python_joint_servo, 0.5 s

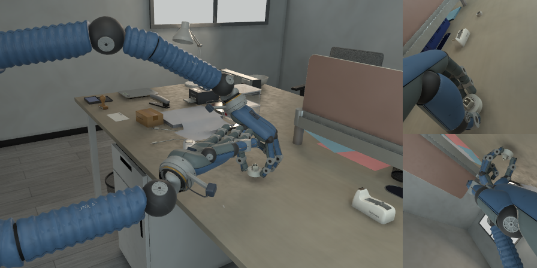R joints 56 -12 135 46 148 35 -111, 835 339 352, 17 52 84, 25 80 -55, 45, tips 92 165 119, 46 229 155, 8 245 162, -31 231 155. L joints 105 17 -26 46 -116 41 109, 902 596 50, 0 0 -100, -99 16 0, 46, tips 27 -39 198, 42 -111 200, 11 -112 199, -19 -69 90. Torso joints 179. Camera 968 -557 625, -21 91 -37, 97 23 2
right.servo_j([0.970, -0.216, 2.361, 0.797, 2.578, 0.606, -1.941])
right.gripper.move(0.045)
right.move_thumb(0.092, 0.165, 0.119)
right.move_index(0.046, 0.229, 0.155)
right.move_middle(0.008, 0.245, 0.162)
right.move_ring(-0.031, 0.231, 0.155)
left.servo_j([1.840, 0.299, -0.453, 0.802, -2.022, 0.707, 1.903])
left.gripper.move(0.046)
left.move_thumb(0.027, -0.039, 0.198)
left.move_index(0.042, -0.111, 0.200)
left.move_middle(0.011, -0.112, 0.199)
left.move_ring(-0.019, -0.069, 0.090)
torso.move(0.179)

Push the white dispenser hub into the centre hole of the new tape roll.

right.servo_j([0.970, -0.216, 2.360, 0.797, 2.578, 0.604, -1.939])
left.servo_j([1.971, 0.272, -0.545, 0.780, -2.117, 0.859, 2.024])
left.gripper.move(0.031)
left.move_thumb(0.027, -0.048, 0.196)
left.move_index(0.042, -0.106, 0.199)
left.move_middle(0.010, -0.107, 0.198)
